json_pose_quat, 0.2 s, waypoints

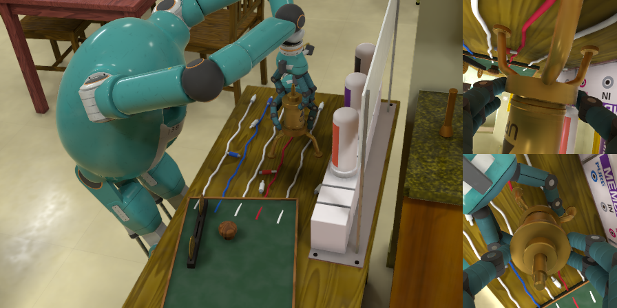R 497 17 168, 1 1 -100, 93 -36 0, 54, tips 0 -36 145, 12 36 146, -12 34 146. L 497 20 84, 27 -85 -45, 92 37 -14, 71, tips 0 42 147, 12 -40 149, -12 -51 147. Base. Camera 901 -1252 1046, -34 71 -62, 93 37 -9
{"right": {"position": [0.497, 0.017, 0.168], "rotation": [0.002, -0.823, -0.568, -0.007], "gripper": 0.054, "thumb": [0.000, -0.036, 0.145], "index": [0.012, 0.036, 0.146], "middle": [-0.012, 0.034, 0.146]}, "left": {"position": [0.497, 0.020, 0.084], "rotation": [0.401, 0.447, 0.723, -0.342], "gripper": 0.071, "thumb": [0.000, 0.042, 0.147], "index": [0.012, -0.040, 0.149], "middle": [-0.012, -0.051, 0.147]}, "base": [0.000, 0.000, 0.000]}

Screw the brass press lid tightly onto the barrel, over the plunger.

{"right": {"position": [0.498, 0.016, 0.169], "rotation": [0.002, -0.933, -0.360, -0.003], "gripper": 0.039, "thumb": [0.000, 0.000, 0.132], "index": [0.012, 0.007, 0.139], "middle": [-0.012, 0.007, 0.139]}, "left": {"position": [0.497, 0.021, 0.084], "rotation": [0.401, 0.447, 0.723, -0.341], "gripper": 0.056, "thumb": [0.000, 0.026, 0.145], "index": [0.012, -0.016, 0.145]}}
